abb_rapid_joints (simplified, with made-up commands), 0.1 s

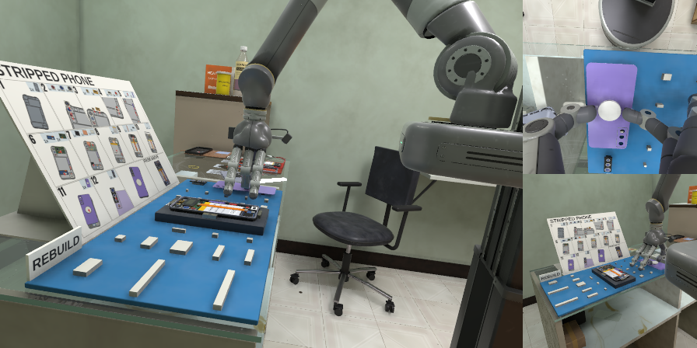R joints 22 37 19 119 -33 33 -97, 521 -46 23, 0 -1 -100, -26 97 -1, 39, tips 0 -33 158, 30 125 157, 0 30 160, -30 125 156. Torso joints 906. Base. Camera 192 749 240, 34 -92 -21, -93 -37 10
MoveAbsJ [21.8,36.7,18.8,118.9,-33.5,32.7,-97.3], v10, fine, tool0;
g_MoveTo 39.2;
Set_thumb [0.0,-32.9,158.2];
Set_index [30.3,124.8,156.7];
Set_middle [0.0,29.6,160.0];
Set_ring [-30.3,124.6,156.4];
Set_torso [906.4];
Set_base [0.0,0.0,0.0];

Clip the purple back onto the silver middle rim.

g_MoveTo 28.6;
Set_thumb [0.0,-27.4,158.2];
Set_index [30.3,125.1,156.4];
Set_middle [0.0,25.1,160.0];
Set_ring [-30.3,124.7,156.3];
